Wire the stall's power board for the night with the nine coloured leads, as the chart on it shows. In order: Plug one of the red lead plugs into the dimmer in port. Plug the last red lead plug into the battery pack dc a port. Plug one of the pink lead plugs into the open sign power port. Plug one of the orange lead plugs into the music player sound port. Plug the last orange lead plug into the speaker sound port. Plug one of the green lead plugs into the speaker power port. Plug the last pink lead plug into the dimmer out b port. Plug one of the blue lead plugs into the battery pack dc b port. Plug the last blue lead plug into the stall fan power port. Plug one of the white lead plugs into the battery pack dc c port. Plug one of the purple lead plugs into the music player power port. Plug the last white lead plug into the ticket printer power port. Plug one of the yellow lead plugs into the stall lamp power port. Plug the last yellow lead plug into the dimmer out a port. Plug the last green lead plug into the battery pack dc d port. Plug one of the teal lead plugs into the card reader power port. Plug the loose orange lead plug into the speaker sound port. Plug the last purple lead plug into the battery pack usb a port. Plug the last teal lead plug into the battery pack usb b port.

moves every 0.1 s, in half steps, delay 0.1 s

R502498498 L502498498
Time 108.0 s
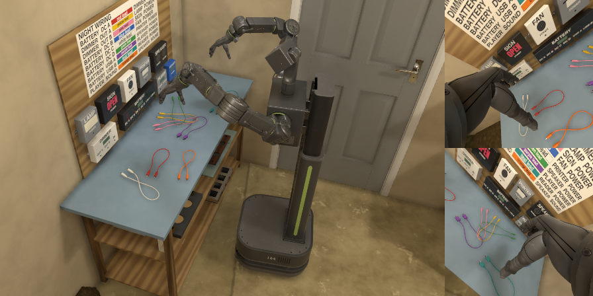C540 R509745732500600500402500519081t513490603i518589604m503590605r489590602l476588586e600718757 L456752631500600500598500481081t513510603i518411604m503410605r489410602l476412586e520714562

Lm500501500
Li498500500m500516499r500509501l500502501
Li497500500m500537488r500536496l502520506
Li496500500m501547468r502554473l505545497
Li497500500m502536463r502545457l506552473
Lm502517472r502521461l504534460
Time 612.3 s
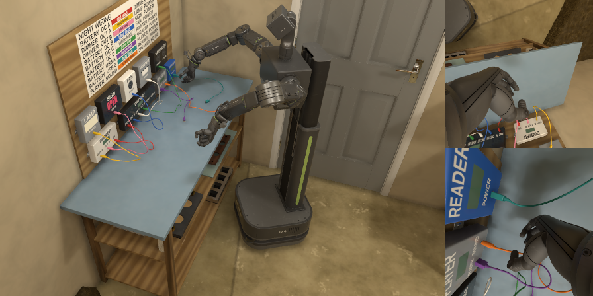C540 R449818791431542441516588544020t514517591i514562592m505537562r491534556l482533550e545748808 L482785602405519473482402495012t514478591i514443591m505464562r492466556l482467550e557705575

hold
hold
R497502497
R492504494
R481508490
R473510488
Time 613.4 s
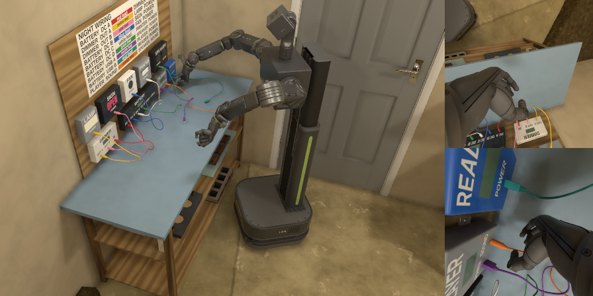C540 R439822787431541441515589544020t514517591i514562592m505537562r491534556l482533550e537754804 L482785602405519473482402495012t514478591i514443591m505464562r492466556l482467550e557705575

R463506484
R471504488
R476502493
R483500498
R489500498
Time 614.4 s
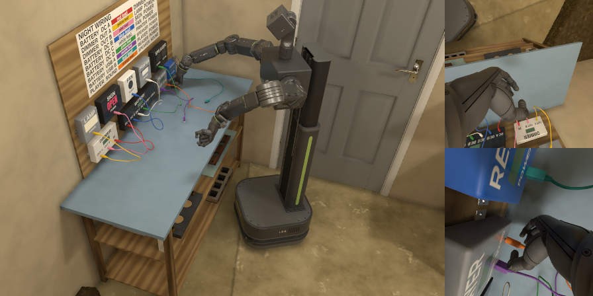C540 R431824784430541441515589544019t514517591i514562592m505537562r491534555l482533550e529759798 L483785602405519473482402495012t514478591i514443591m505464562r492466556l482467550e557705575

hold
Ri500495500
Ri501495500
Rt501501500i501495500
Rt501502500i501495500
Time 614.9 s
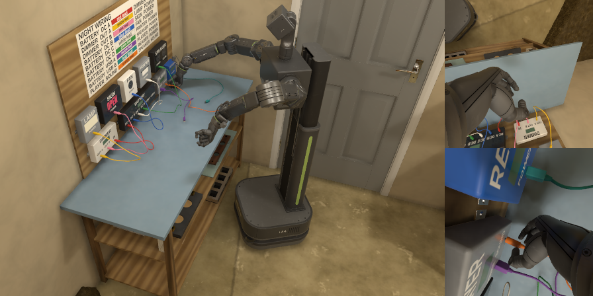C540 R431824784430541441515589544011t514522591i515555592m505537562r491533555l482533550e529759798 L483785602405519473482402495012t514478591i514443591m505464562r492466556l482467550e557705575

Rt500503500i500495500
Rt500504500i500495500
Rt500504500i501495500
Rt500499500i501495500
Rt500498499i501495499
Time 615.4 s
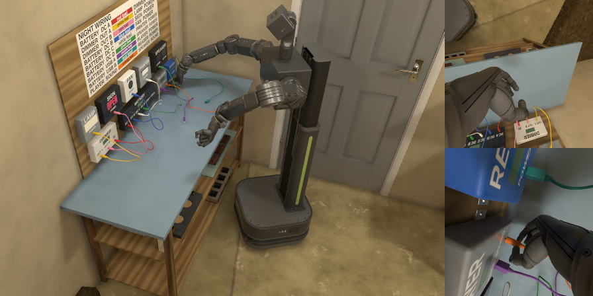C540 R431824784430541441515589544004t515526591i516548592m505537562r491533555l482533550e529759798 L483785602405519473482402495012t514478591i514443591m505464562r492466556l482467550e557705575

Rt501505497i501494497r500501500
Rt502516492i503487490m500500498r500501498l501501499
Rt503524486i504481483m500500497r500500497l501501498
Rt503525484i505479481r500500498
R502496500i505479482m500500497r500500498l501500498
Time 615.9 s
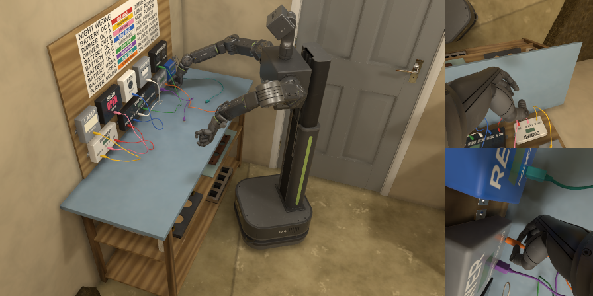C540 R431824784430541441515589544001t515527590i516545591m505537560r492534553l482533548e529759798 L482785602405519473482402495012t514478591i514443591m505464562r492466556l482467550e557705575

Rr500500498l500500498
Rt504525484i506477481m500500497r500500498
Rt504525483i506477480r500500498l500500498
hold
Ri506476479m500500498r500500498l500501498
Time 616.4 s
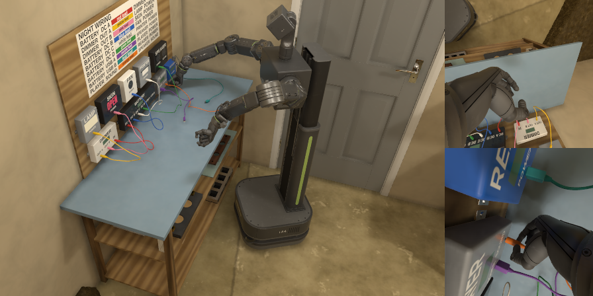C540 R431824784430541441515589544001t515528590i515546592m505537557r492534551l482533545e529759798 L483785602405519473482402495012t514478591i514443591m505464562r492466556l482467550e557705575

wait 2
R500498498m500500498r500501498l500501499
R498498500
R494498501
R492498502
R488498503
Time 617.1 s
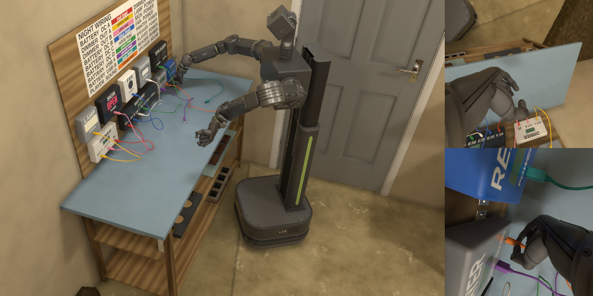C540 R431824784431541441515589544000t514528590i515546592m505537553r492535547l482535543e529759797 L483785602405519473482402495012t514478591i514443591m505464562r492466556l482467550e557705575

R486498503m500501499r500501499
R486498503
R486498503
R488498503
R486498503
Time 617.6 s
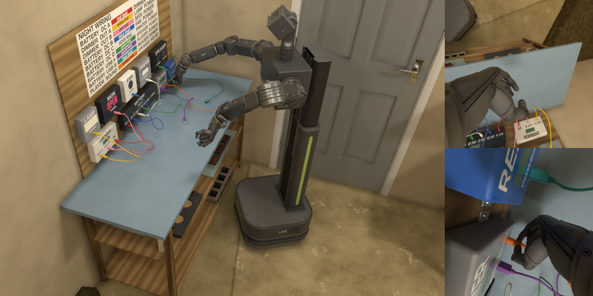C540 R430824785431541441515588544001t513529590i515546592m505538552r492536547l482535543e527760796 L483785602405519473482402495012t514478591i514443591m505464562r492466556l482467550e557705575

hold
hold
R494498501
R500498498
R503498497
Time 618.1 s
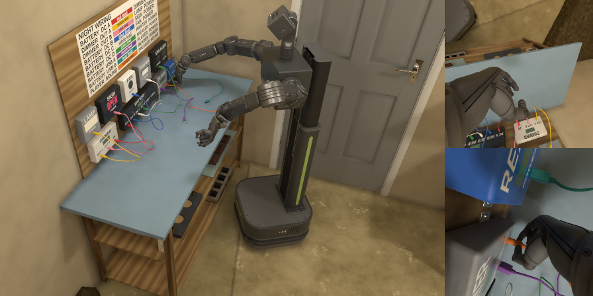C540 R429824785430541441515589544001t512529590i515546592m505538552r492536547l482535543e527760796 L483785602405519473482402495012t514478591i514443591m505464562r492466556l482467550e557705575

R505498497
R505498497500500500500
hold
hold
hold
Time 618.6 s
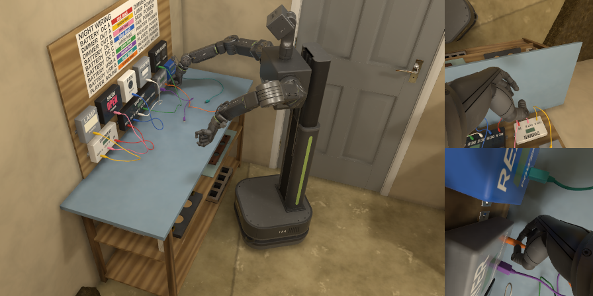C540 R430824785430541441515589544001t514529590i516546592m505538552r492536547l482535543e528759797 L482785602405519473482402495012t514478591i514443591m505464562r492466556l482467550e557705575

Rt505524484
Rt503518491i504484487m500500502r500500501l500500501
Rt501503497i500501496m500498506r500499503l500499503
Rt500492500i498514499m500500507r500498507l501497505
Rt500488501i498516499m500500505r500499505l501498505
Rt500487502i498515501m500500502
Rt500493500i499506500m500500504r500500502
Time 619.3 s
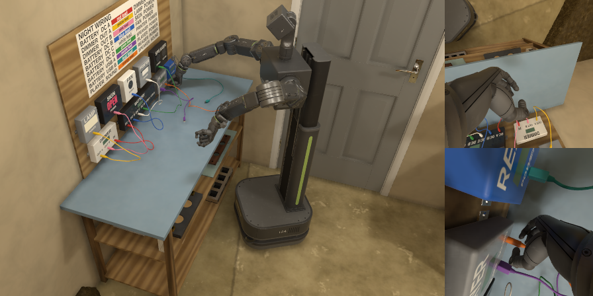C540 R430824784430541441515589544015t514520590i514559591m505537559r492534552l482533548e528759797 L483785602405519473482402495012t514478591i514443591m505464562r492466556l482467550e557705575

Rt500499500i500501501r500500503l500500501
Ri500498500l500500501
Rr499500504
Ri500499500
R506498499
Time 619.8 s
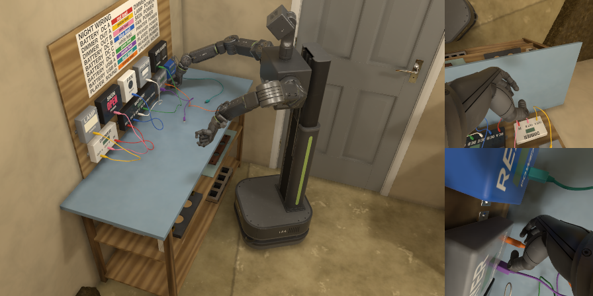C540 R430824784430541441515589544020t514517591i514561591m505537563r492534556l482533550e528759797 L483785602405519473482402495012t514478591i514443591m505464562r492466556l482467550e557705575

R512498497
R520496499
R531494501r500501500
R541490509
R549486517t500502500i500497500r501500498
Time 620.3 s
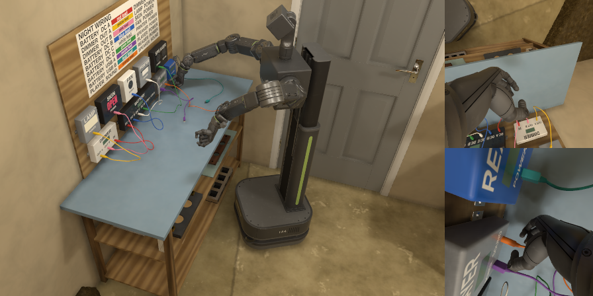C540 R433823785430541441515588544019t514517591i514561592m505537563r491534557l482533550e531758799 L482785602405519473482402495012t514478591i514443591m505464562r492466556l482467550e557705575

R561480525500502500500t500503499i500497499m500500499
R570472527495504497500t501510497i502490496m500500497r500500497l500500498
R580460517488514491500t501504500i501496500m500499500r500500499l501500500
R584452501480524482500i500498501l500500501
R583446479469538472500t500498501i500499501m500500501l500500501
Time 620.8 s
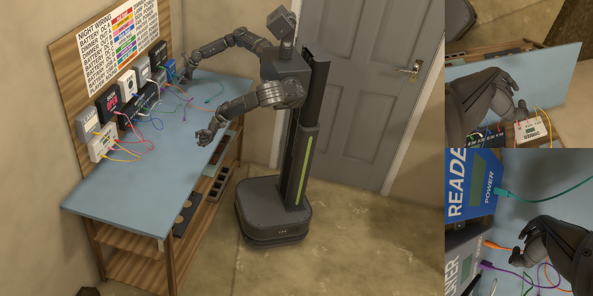C540 R447818789428541444520590540009t514524590i515554590m505536562r492534555l482533549e542751806 L482785602405519473482402495012t514478591i514443591m505464562r492466556l482467550e557705575

R581444461461548466500t501509496i502490495m500500498r500500499l500500499
R577446450458556460500t500500499i500499500m500501500r500500501l501500500
R576448446457558456500t500499501i499503502m500500501
R573454442461560454500r500500501l500500501
R571460443462560451500
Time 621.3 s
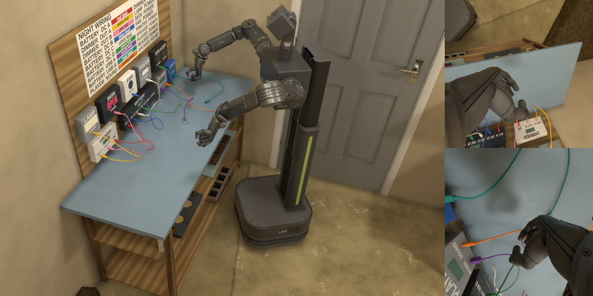C540 R463808781421547460550586501008t515525590i515553591m505537562r492534556l483533550e553741811 L482785602405519473482402495012t514478591i514443591m505464562r492466556l482467550e557705575

R569466441466560450500
R566472440468560448500
R565478442471560447500
R563480443473560445500
R561484443477560444500
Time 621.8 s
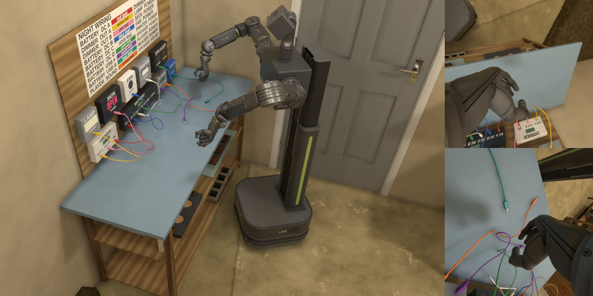C540 R477802770428567481567559456010t515523591i514555592m505536563r492534556l482533550e557737812 L482785602405519473482402495012t514478591i514443591m505464562r492466556l482467550e557705575

R557488446478560441500
R554492449482560440500
R550494450484560440500
R545494455488560439500
R542496458490558439500
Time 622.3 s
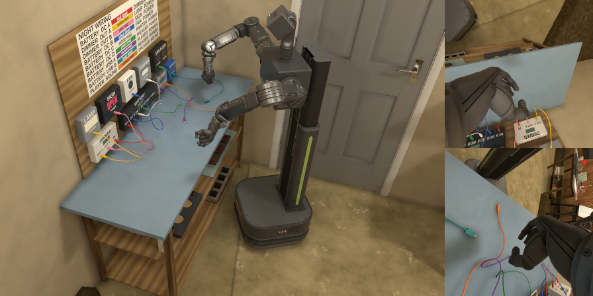C540 R489801759457590496557523421010t515523591i514555592m505536563r492534556l482533550e556737812 L482785602405519473482402495012t514478591i514443591m505464562r492466556l482467550e557705575

R539502462494558438500
R537508465496556437500
R538522467500556436500
R538536467502554436500
R536560469504552437500
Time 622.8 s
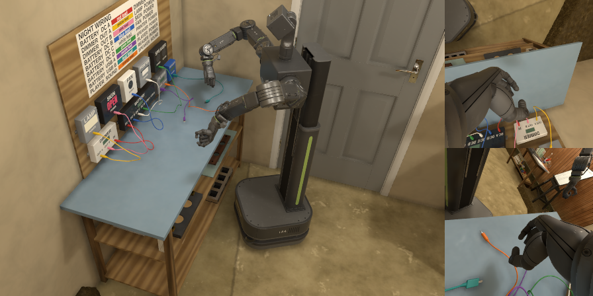C540 R498804752502600502523501403010t515523591i514555592m505536563r492534556l482533550e551741810 L483785602405519473482402495012t514478591i514443591m505464562r492466556l482467550e557705575

R533578472506548443500
R528592479506536455500
R523594484505524470500
R518590490505514485500e476536485
R515580493e478526486
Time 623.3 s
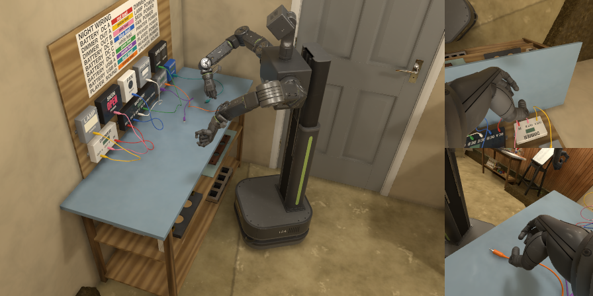C540 R505821747537593499495501400010t515523591i514555592m505536563r492534556l482533550e545750808 L482785602405519473482402495012t514478591i514443591m505464562r492466556l482467550e557705575

R509560496e483518489
R508542498500500500500e490518492
R504522499
hold
hold
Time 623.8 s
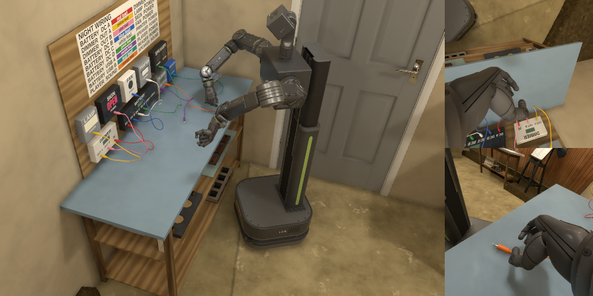C540 R507832746538592499494502400010t515523591i514555592m505536563r492534556l482533550e542754806 L482785602405519473482402495012t514478591i514443591m505464562r492466556l482467550e557705575

hold
R508508498500498502500
R514518499
R522534499500496502500
R524544499500494502500
R520546499500494502500
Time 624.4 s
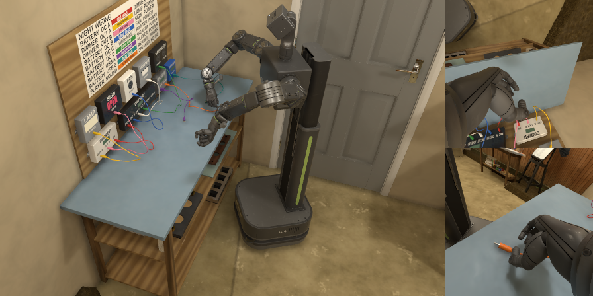C540 R508835746538593500495502400010t515523591i514555592m505536563r492534556l482533550e542755806 L483785602405519473482402495012t514478591i514443591m505464562r492466556l482467550e557705575

R514540499
R508528498
R504520499
hold
hold
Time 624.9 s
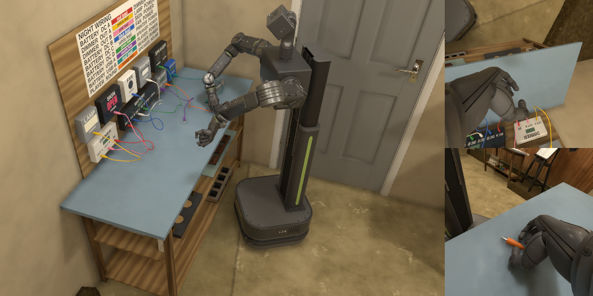C540 R511843746537593501497502400010t515523591i514555592m505536563r492534556l482533550e541759804 L482785602405519473482402495012t514478591i514443591m505464562r492466556l482467550e557705575

hold
Rt500503500i500497500
Rt500505500i501495500
Ri501495500
Ri501495500
Ri500495500
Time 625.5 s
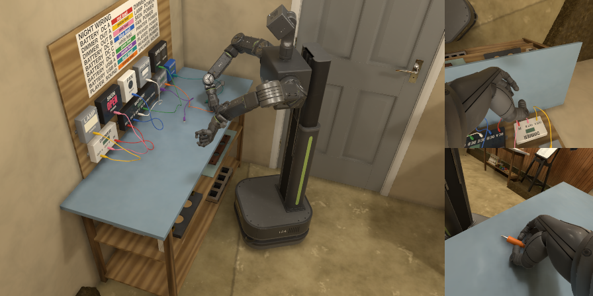C540 R511843746537593501497502400004t515527591i515551592m505536563r492534556l482533550e541759804 L483785602405519473482402495012t514478591i514443591m505464562r492466556l482467550e557705575

Rt500501498i500496497
Rt501511493i502488492m500500498r500500498l500500498
Rt503520486i505482485m500500497
Rt504522485i504481485r500500497l501500498
Rt504523485i502480485m500500497l501501498
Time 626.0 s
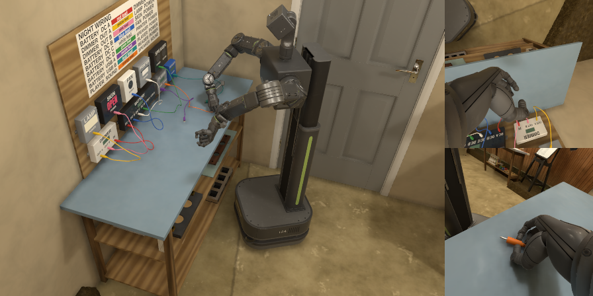C540 R511843746537593501497502400001t514529589i518547590m505537561r492534554l482533549e541759804 L483785602405519473482402495012t514478591i514443591m505464562r492466556l482467550e557705575

Rt504522486m500500497r500500498
Ri505479485r500500498l500500498
Rm500500497r500500498l500500498
hold
Rt504522485m500500497r500500498l500500498
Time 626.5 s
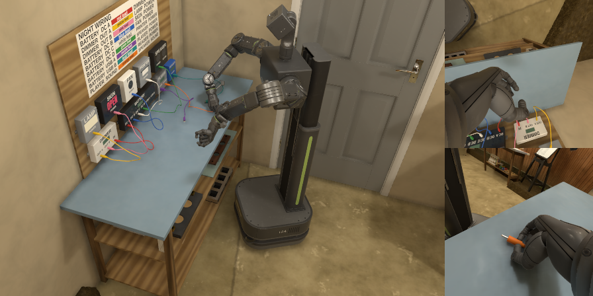C540 R511843746537593501497502400000t514530589i516547591m505537557r492534551l482533546e541759804 L483785602405519473482402495012t514478591i514443591m505464562r492466556l482467550e557705575

hold
hold
R502494500m500501499r500501498l500501499
R502488500
R502476502498506500500
R501466504496512501500
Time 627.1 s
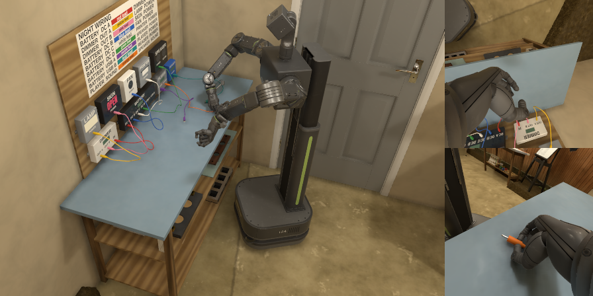C540 R511842746537593501497502400000t514530590i516547591m505537553r492534548l482534544e541759804 L482785602405519473482402495012t514478591i514443591m505464562r492466556l482467550e557705575

R500452508492526502500
R499444513488538503500m500500499r499501499l500501499
R498438517484554504500
R497436521481564504500
R493438524478572503500
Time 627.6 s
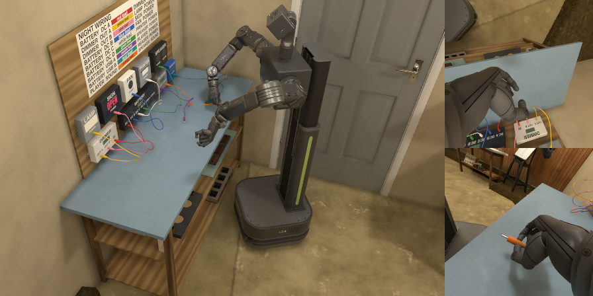C540 R510831747533593485472494404000t514530590i516547591m506538552r491535547l482535543e548750809 L482785602405519473482402495012t514478591i514443591m505464562r492466556l482467550e557705575

R490440527478572503500
R484440528478572503500
R480440531478572503500
R475438532478572501500e565460506
R469436536475574498500
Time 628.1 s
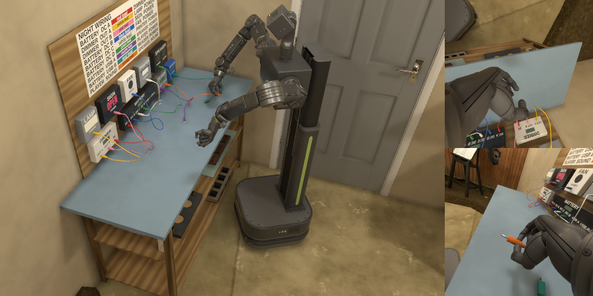C540 R506818752515589457429480433000t514530590i516547591m506537552r491535547l482535543e560734812 L482785602405519473482402495012t514478591i514443591m505464562r492466556l482467550e557705575

R461430538472574496500
R454426539470576495500
R445422539469576491500
R438422541466576487500
R433422540463574484500
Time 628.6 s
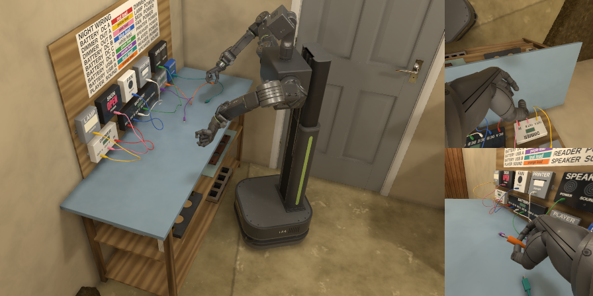C540 R496803760490578439404475485000t514530590i516547591m506537552r491535547l482535543e575729812 L483785602405519473482402495012t514478591i514443591m505464562r492466556l482467550e557705575

R431424538461574482500
R430430534459572481500
R431438532456570477500
R436448527455568473500e501556504
R440458524454566471500e484548504
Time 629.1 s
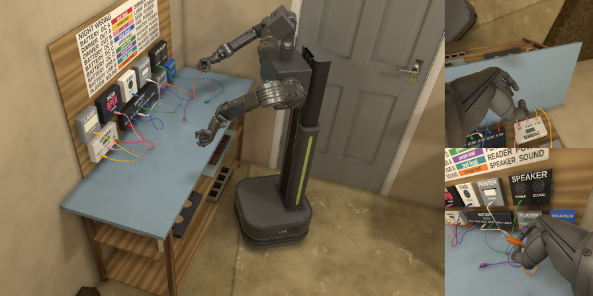C540 R480788768465562430409494540000t514530590i516547591m506537552r491535547l482535543e582735812 L483785602405519473482402495012t514478591i514443591m505464562r492466556l482467550e557705575

R445468519452564470500e474544502
R450478515452562470500e462534503
R454486513449560466500
R458494514451556464500
R458500514448552461500
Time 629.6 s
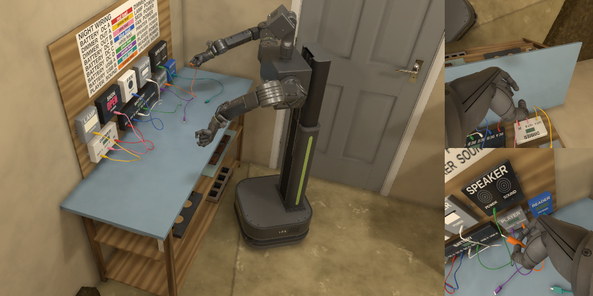C540 R468783772445547431438534571000t514530590i516547591m506537552r491535547l482535543e577743813 L482785602405519473482402495012t514478591i514443591m505464562r492466556l482467550e557705575

R456504516449548456500
R453508517448544452500
R451508519448540450500
R448508524449534448500
R447508527451528448500
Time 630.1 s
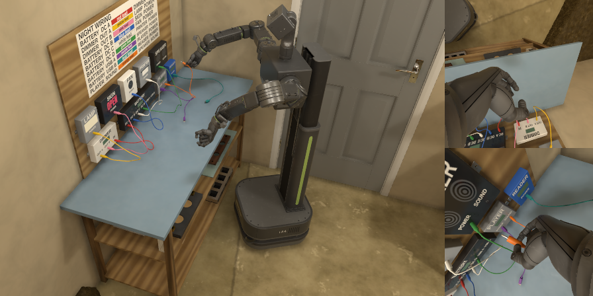C540 R458784776437540434481575564000t514530590i516547591m506537552r491535547l482535543e563742813 L482785602405519473482402495012t514478591i514443591m505464562r492466556l482467550e557705575

R443506527460520452500
R441504528467514456500
R444502525480510466500
R450502522490508474500
R463502517498506484500
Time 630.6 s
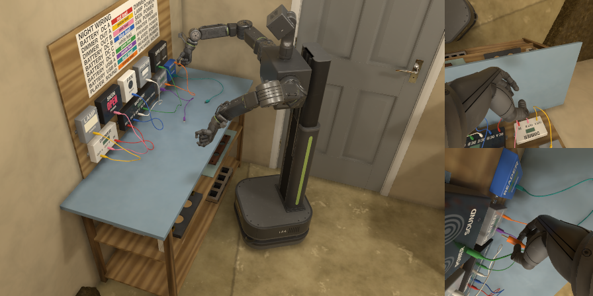C540 R446786783442542431515589542000t514530590i516547591m506537552r491535547l482535543e545740809 L482785602405519473482402495012t514478591i514443591m505464562r492466556l482467550e557705575

R474500512502504491500
R487498507
hold
hold
hold
hold
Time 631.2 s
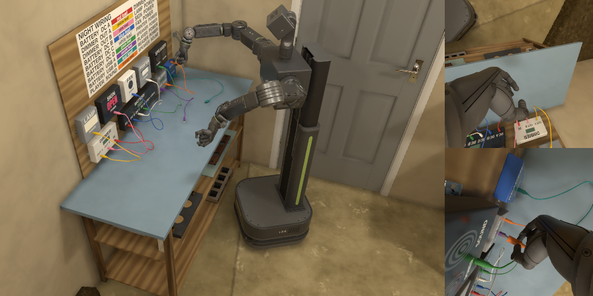C540 R441786785443546432521588542000t514530590i516547591m506537552r491535547l482535543e537740805 L483785602405519473482402495012t514478591i514443591m505464562r492466556l482467550e557705575

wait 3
R504498499
hold
hold
R494498501
R488498503
R482498504
R481498504502500500500
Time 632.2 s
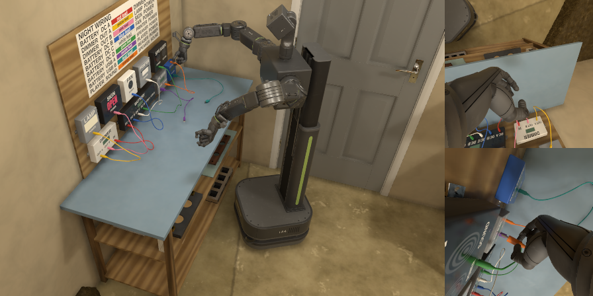C540 R440786786443546432521588542000t514530590i516547591m506537552r491535547l482535543e536740805 L483785602405519473482402495012t514478591i514443591m505464562r492466556l482467550e557705575

R481496504
R481496504
R484498504
R488498503
R494500499
